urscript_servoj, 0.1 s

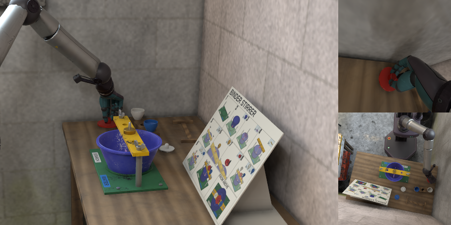R joints -42 55 -24 83 81 31 -86, 594 329 32, 0 0 -100, 63 78 0, 16, tips 15 32 124, 24 63 125, 6 63 126, -10 40 63, -21 39 57. Torso joints 657. Base. Camera -10 -1604 746, 39 87 -32, 92 -39 4
servoj([-0.7271, 0.9594, -0.4273, 1.4411, 1.4152, 0.5373, -1.5042])
rq_move(211)
set_thumb([0.015, 0.032, 0.124])
set_index([0.024, 0.063, 0.125])
set_middle([0.006, 0.063, 0.126])
set_ring([-0.010, 0.040, 0.063])
set_little([-0.021, 0.039, 0.057])
set_torso([0.657])
set_base([0.000, 0.000, 0.0000])

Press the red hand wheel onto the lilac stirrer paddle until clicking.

servoj([-0.7904, 0.8813, -0.5121, 1.4761, 1.3386, 0.5529, -1.3484])
rq_move(251)
set_thumb([0.016, 0.048, 0.119])
set_index([0.023, 0.056, 0.123])
set_middle([0.006, 0.053, 0.122])
set_ring([-0.010, 0.040, 0.061])
set_little([-0.020, 0.039, 0.055])
